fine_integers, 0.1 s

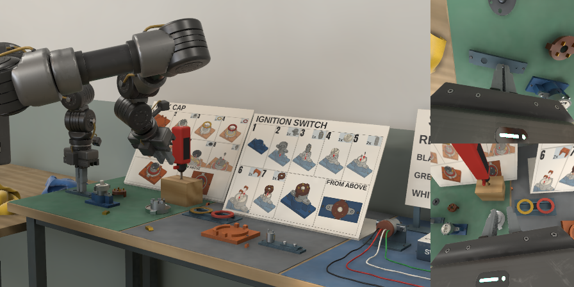R 574 -227 159, 71 15 -69, 21 -98 0, 21. L 572 135 25, -1 0 -100, 4 -100 0, 2. Base. Camera -707 -1482 491, 75 64 -16, 65 -76 1
57367,-22669,15854,-28020,-3033,-11957,2054,57225,13458,2523,-31396,-561,80,247,0,0,0

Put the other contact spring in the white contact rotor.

57372,-22670,15850,-28020,-3034,-11956,2054,57236,13457,2526,-31402,-571,64,49,0,-2,-4
